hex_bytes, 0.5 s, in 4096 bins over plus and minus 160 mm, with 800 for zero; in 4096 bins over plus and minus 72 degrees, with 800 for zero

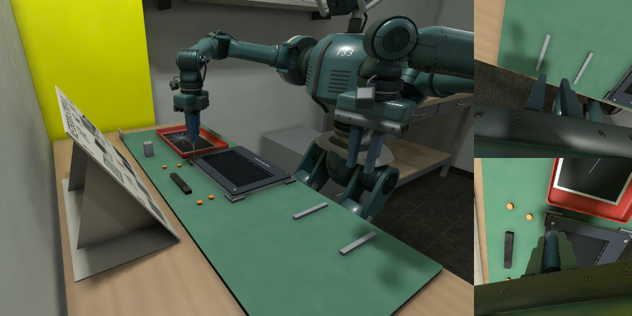R -130 277 803, 0 100 0, 50 0 87, 17. L 231 210 452, 0 100 0, -65 0 76, 22. Base. Camera 392, 1 41 91, 100 -2 0

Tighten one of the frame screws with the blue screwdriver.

8058028848047FF45DFF3800800800800800800CD7800800800
